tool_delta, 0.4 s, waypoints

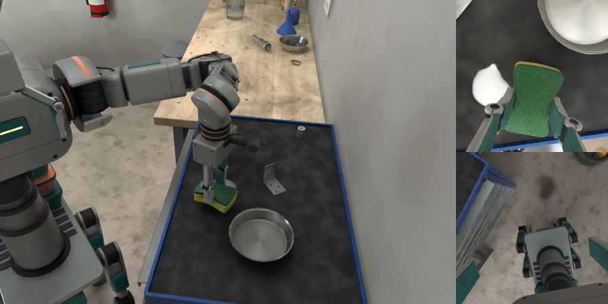R -350 399 459, 0 100 0, -78 0 -62, 144. L -11 644 616, 0 100 0, -48 1 -88, 47. Camera 706, 2 65 76, 100 -3 0

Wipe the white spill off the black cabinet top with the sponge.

R500500500 L499501531499500500498
